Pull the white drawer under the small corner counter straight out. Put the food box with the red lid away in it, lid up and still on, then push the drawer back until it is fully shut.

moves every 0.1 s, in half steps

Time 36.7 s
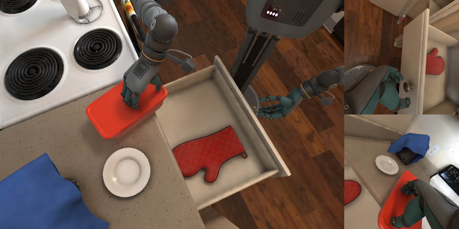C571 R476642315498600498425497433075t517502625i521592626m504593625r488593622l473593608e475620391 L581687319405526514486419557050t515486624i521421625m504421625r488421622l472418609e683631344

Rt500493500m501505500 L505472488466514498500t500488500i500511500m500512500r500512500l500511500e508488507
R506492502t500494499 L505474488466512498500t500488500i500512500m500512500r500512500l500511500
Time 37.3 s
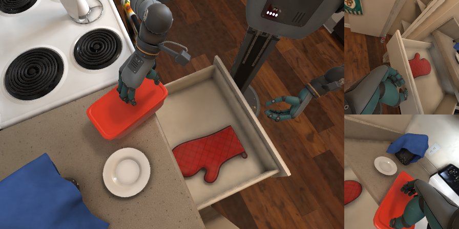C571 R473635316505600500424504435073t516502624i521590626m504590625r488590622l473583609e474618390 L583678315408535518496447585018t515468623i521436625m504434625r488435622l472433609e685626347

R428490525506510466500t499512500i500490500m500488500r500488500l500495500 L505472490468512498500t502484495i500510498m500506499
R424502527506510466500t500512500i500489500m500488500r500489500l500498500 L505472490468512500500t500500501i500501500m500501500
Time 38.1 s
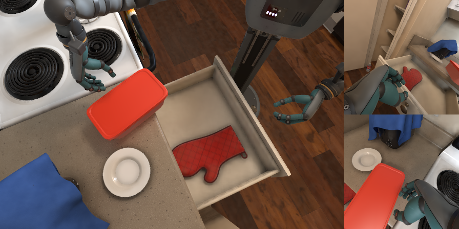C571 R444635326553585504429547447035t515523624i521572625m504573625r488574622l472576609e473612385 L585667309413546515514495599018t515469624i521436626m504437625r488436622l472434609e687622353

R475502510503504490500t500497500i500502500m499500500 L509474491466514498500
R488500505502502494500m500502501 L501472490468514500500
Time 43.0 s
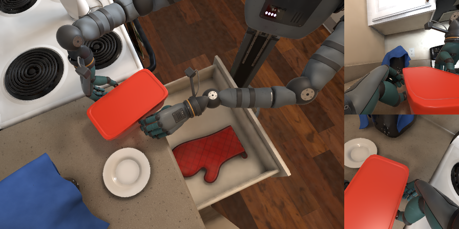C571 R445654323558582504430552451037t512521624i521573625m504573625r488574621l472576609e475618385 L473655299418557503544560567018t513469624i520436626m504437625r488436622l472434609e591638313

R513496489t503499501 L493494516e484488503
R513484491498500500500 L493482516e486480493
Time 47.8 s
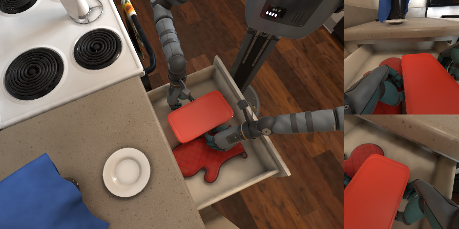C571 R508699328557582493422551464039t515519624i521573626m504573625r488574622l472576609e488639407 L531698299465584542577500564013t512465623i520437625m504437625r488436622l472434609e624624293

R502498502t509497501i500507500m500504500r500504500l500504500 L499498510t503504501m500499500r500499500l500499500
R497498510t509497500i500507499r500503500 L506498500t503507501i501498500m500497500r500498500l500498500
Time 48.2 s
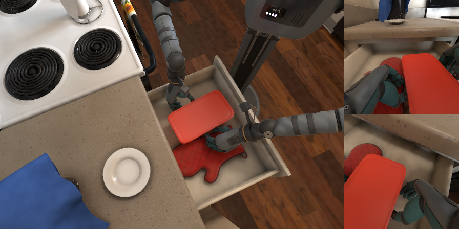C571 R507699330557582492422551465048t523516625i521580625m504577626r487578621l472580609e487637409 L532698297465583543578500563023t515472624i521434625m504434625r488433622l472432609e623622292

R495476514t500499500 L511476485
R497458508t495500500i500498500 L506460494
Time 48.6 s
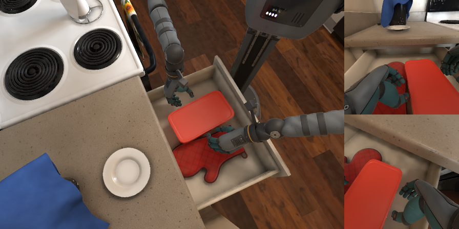C571 R506687332557582492421551465046t518516624i521578625m504577626r487578621l472580609e484631411 L533687295465583543577500563026t515474624i521433625m504433625r488432622l472430609e625614290

R500402506 L508410505e509414487
R502398502 L514406507t500502500i500498500m500498500r500498500l501498500
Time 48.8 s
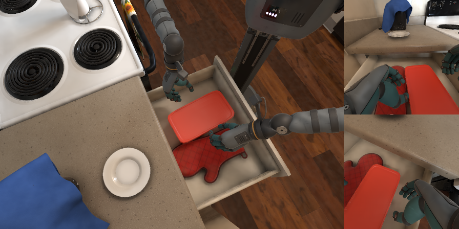C571 R506676332557582492421551465046t515516625i521578625m504577626r487578621l472580609e480625411 L534677295464583543577501563026t515474624i521433625m504433625r488432622l472430609e627605288

R498396502 L529412512496502502500t500507500i500492500m500492500r500493500l501492500
R488394503 L551424518492502501500t500513500i500487500m500487500r500488500l500487500
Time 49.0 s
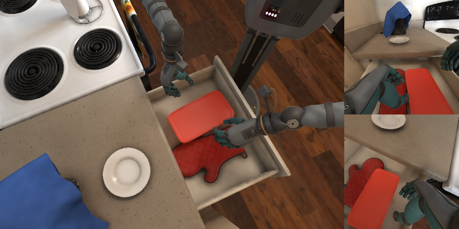C571 R505665332557582492421551465046t515516625i521577625m504577626r487578621l472580609e478620410 L538667297464584541578502563035t515478624i521428625m504428625r488427622l473425610e631597288

R467402508 L575458523486504501500t500516500i500484500m500484500r500487500l500484500
R447414510e491444515 L590494528480506503500t500515500i500485500m500485500r500485500l500486499
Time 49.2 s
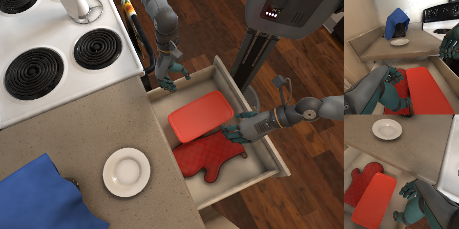C571 R502656333557582492421551465046t515516625i521577625m504577626r487578621l472580609e476612411 L544664298464586537578505562051t515486625i521420626m504420625r488420622l472416610e640594290

R433428513e503492512 L598512531478506502500i500491500
R427440519 L600516529478506500500
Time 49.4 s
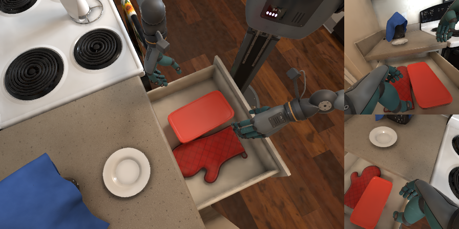C571 R492646335557582492422551465046t515516625i521577625m504577626r487578621l472580609e476611412 L557665302464589529579513559068t515494625i521411626m504411625r487411622l473410609e652599294

R431454517 L598516529478506500500
R443464514 L598516529478506502500
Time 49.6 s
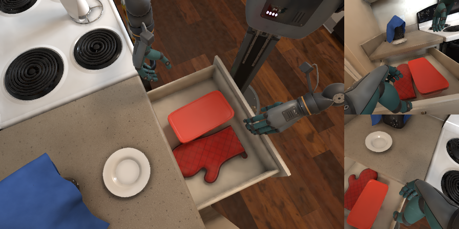C571 R485642336557581492422552465046t515516625i521577625m504577626r487578621l472580609e477613413 L568667305464591521580519556069t515495625i521411626m504411625r487410622l473410609e664601301

R459472509 L598516529478504502500
R474480506 L594518529478504500500
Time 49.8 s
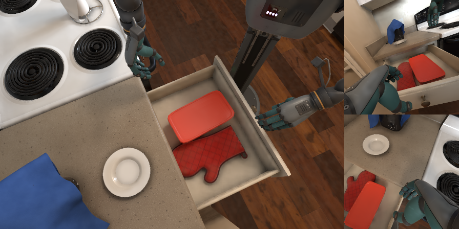C571 R481639337557582492422552465046t515516625i521577625m504577626r487578621l472580609e477612413 L579669307463592514581524553070t515495625i521411626m504411625r487410622l473410609e675603311

R488490505 L573522521482504501500
L545526513486504501500
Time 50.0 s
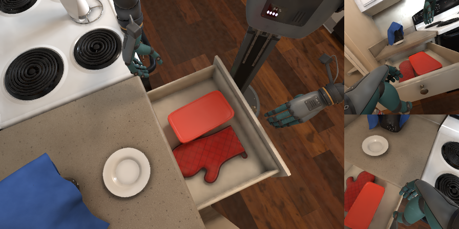C571 R480638337557582492422551465046t515516625i521577625m504577626r487578621l472580609e476611413 L586671309463593508582528550070t515495625i521411626m504411625r487410622l473410609e682603320

R500500500 L532530508488504501500
R500500500 L530530508486502501500
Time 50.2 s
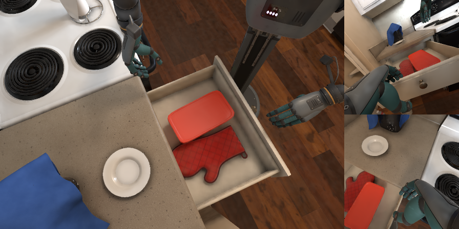C571 R479638337557582492422551465046t515516625i521577625m504577626r487578621l472580609e476611413 L588674310463593505582530548070t515495625i521411626m504411625r487410622l473410609e683603323

L527532510486502501500
L520546507484504501500
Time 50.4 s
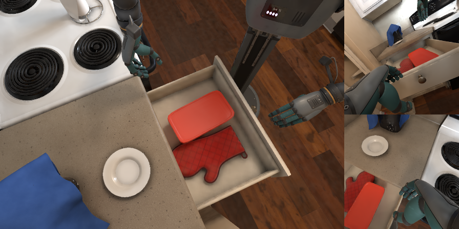C571 R479638337557582492422551465046t515516625i521577625m504577626r487578621l472580609e476611413 L592678310463593499582534546070t515495625i521411626m504411625r487410622l473410609e684604325

L508558505482506501500e487538487
L500560502480504503500
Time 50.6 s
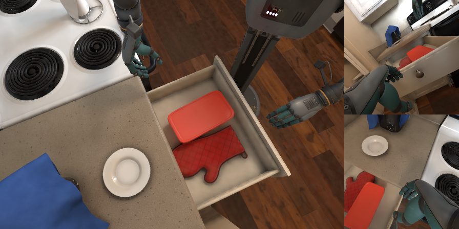C571 R479638337557582492422551465046t515516625i521577625m504577626r487578621l472580609e476611413 L592685310462592493583537541070t515495625i521411626m504411625r487410622l473410609e683608323

L500560502482504503500
L498552502484504501500
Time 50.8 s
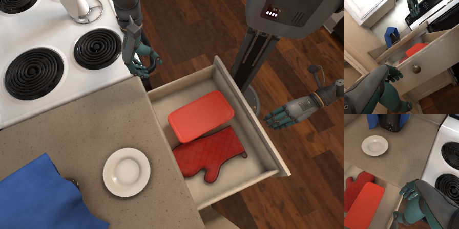C571 R479638337557582492422551465046t515516625i521577625m504577626r487578621l472580609e476611413 L592692310461591488583541537070t515495625i521411626m504411625r487410622l473410609e681613321

L498540504488502499500
L500524502492500499500
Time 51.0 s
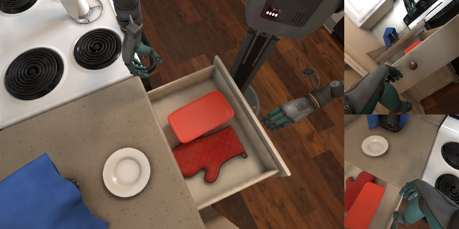C571 R479638337557582492422551465046t515516625i521577625m504577626r487578621l472580609e476611413 L591695310461591484583542535070t515495625i521411626m504411625r487410622l473410609e679617320

L502510502
L502504502
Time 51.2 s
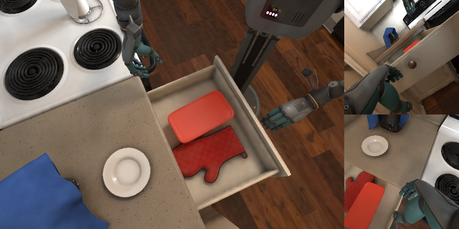C571 R479638337557582492422551465046t515516625i521577625m504577626r487578621l472580609e476611413 L591696310461591483583543535070t515495625i521411626m504411625r487410622l473410609e678618320

hold
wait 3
R500500502 L500500502
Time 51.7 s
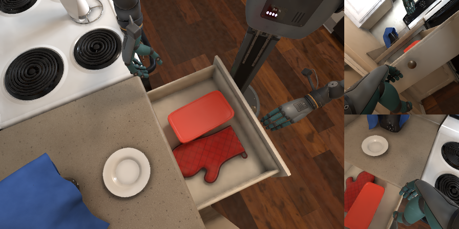C571 R479638337557582492422551465046t515516625i521577625m504577626r487578621l472580609e476611413 L591696310461591483583542535070t515495625i521411626m504411625r487410622l473410609e678618320

hold
R500500502
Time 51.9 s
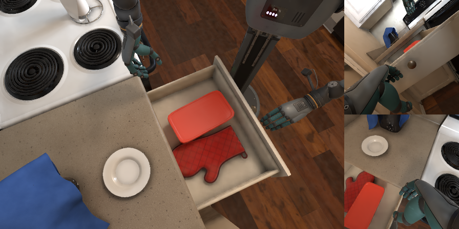C571 R479638337557582492422551465046t515516625i521577625m504577626r487578621l472580609e476611413 L591696310461591483583542535070t515495625i521411626m504411625r487410622l473410609e678618320

hold
hold
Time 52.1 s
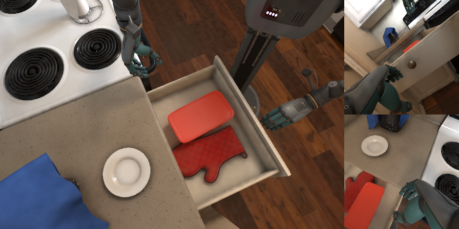C571 R479639337557582492422551465046t515516625i521577625m504577626r487578621l472580609e476611413 L591696310461591483583542535070t515495625i521411626m504411625r487410622l473410609e678618320

L488498495
L475498490
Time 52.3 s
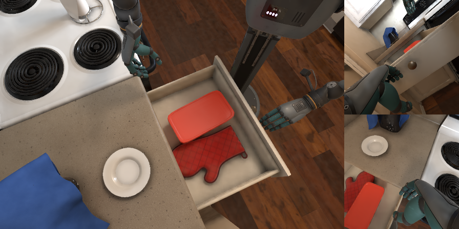C571 R479639337557582492422551465046t515516625i521577625m504577626r487578621l472580609e476611413 L589696309461591483583542535070t515495625i521411626m504411625r487410622l473410609e678619319

L471500488
L473500490
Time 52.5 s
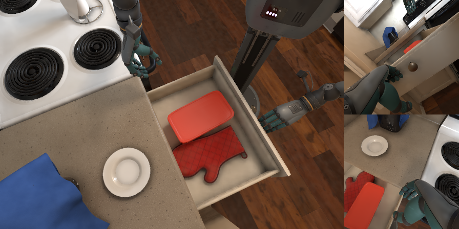C571 R479639337557582492422551465046t515516625i521577625m504577626r487578621l472580609e476611413 L586696308461591484583542535068t515495625i521411626m504413625r487410622l473410609e676620318

L469498488
L461498483
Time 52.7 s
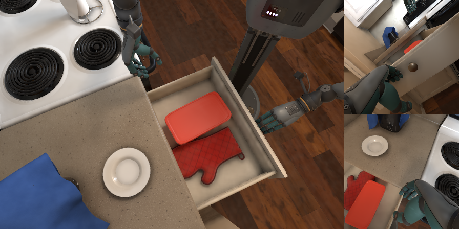C571 R479638337557582492422551465046t515516625i521577625m504577626r487578621l472580609e476611413 L583696307461591483583542535068t515495625i521411626m504414625r487410622l473410609e674622317

L447498478m500496501
L436498474m500495501
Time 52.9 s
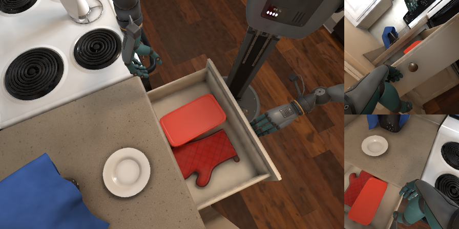C571 R479638337557582492422551465046t515516625i521577625m504577626r487578621l472580609e476611413 L576696304461591483583542535068t515496624i521411626m504414625r487410622l473410609e671624314

L424500469
L416498464m500494500e431520455
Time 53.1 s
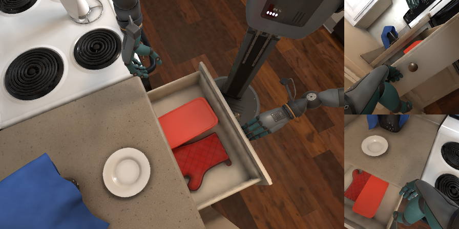C571 R479638337557582492422551465046t515516625i521577625m504577626r487578621l472580609e476611413 L568696301461591484583542535069t515496624i521411626m504413626r487410622l473410609e665627310

L414498464e423516455
L416498464m500494500e423512459
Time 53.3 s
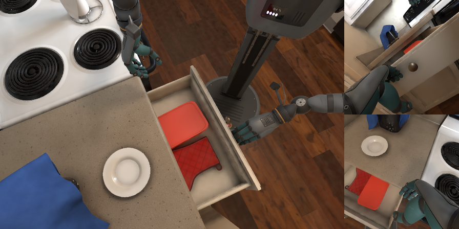C571 R479639337557582492422551465046t515516625i521577625m504577626r487578621l472580609e476611413 L558697296461591484583542535069t515496624i521411626m504412626r487410622l473410609e656629305

L416498466e422508465
L416496466e420504470
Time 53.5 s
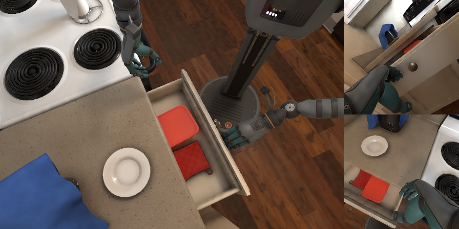C571 R479638337557582492422551465046t515516625i521577625m504577626r487578621l472580609e476611413 L549697293461591484584542535069t515496624i521411626m504412626r487410622l473410609e648630301

L416496466m500494499e419502476
L416496466e419502480
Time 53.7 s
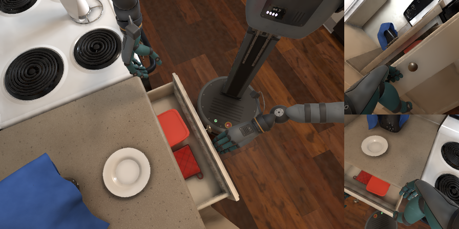C571 R479639337557582492422551465046t515516625i521577625m504577626r487578621l472580609e476611413 L539697289461591484584542535069t515496624i521411626m504412625r487410622l473410609e639631298

L418496466e419500486
L418496466e418502494
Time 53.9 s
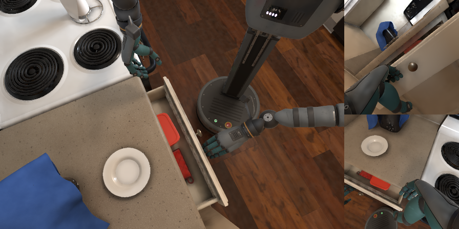C571 R479639337557582492422551465046t515516625i521577625m504577626r487578621l472580609e476612413 L530696285461591484584542535069t515496624i521411626m504412625r487410622l473410609e630631297

L424496469m500494500e422502501
L432496471m500493500e428498503
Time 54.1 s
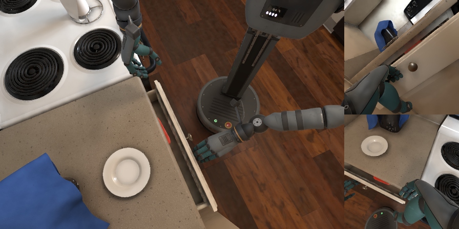C571 R479639337557582492422551465046t515516625i521577625m504577626r487578621l472580609e476612413 L523696282461591484584542535070t515496624i521411626m504411625r487410622l473410609e621631297

L442496476e435498508
L451496481e445500510
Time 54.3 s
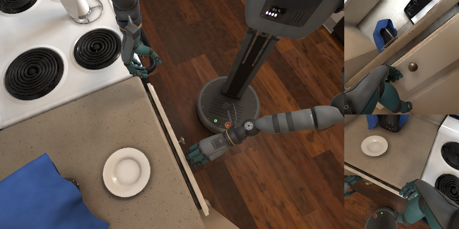C571 R479639337557582492422551465046t515516625i521577625m504577626r487578621l472580609e476612413 L515696278461591484583542535070t515496624i521411626m504409625r487410622l473410609e614630297

L463498485e455502511
L473498488m500496500e463502510
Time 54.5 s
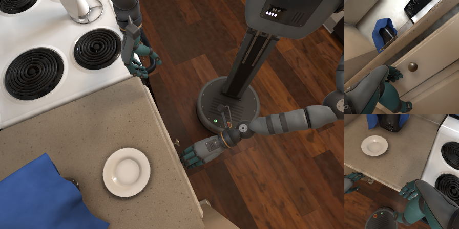C571 R479639337557582492422551465046t515516625i521577625m504577626r487578621l472580609e476612413 L511696277461591483583542535071t515496624i521411626m504409625r487410622l473410609e609630298

L481498491e471500510
L484498493m500497500e477502508
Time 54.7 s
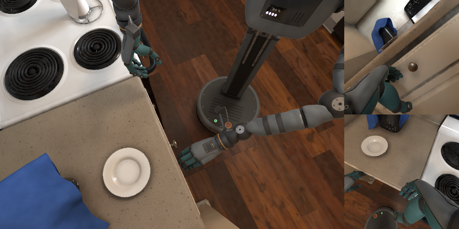C571 R479638337557582492422551465046t515516625i521577625m504577626r487578621l472580609e476612413 L508696276461591483583542535070t515496624i521411626m504409625r487410622l473410609e606630299

L488498495m500497500e478502506
L490498495
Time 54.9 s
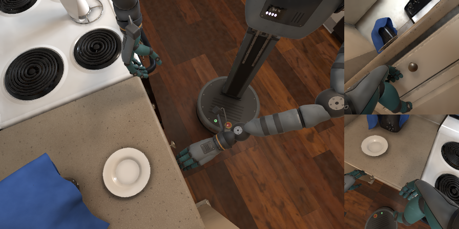C571 R479639337557582492422551465046t515516625i521577625m504577626r487578621l472580609e476612413 L507696275461591483583542535070t515496624i521411626m504409625r487410622l473410609e604630300

L492498497m500498500
L492500497
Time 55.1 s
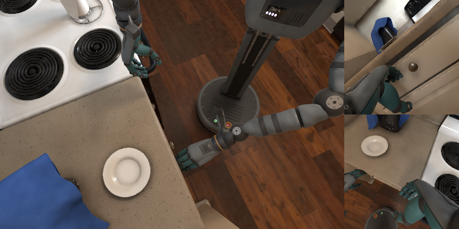C571 R479639337557582492422551465046t515516625i521577625m504577626r487578621l472580609e476612413 L506696275461591483583543535070t515496624i521411626m504410625r487410622l473410609e603630300

L494500498
L494500498m500498500
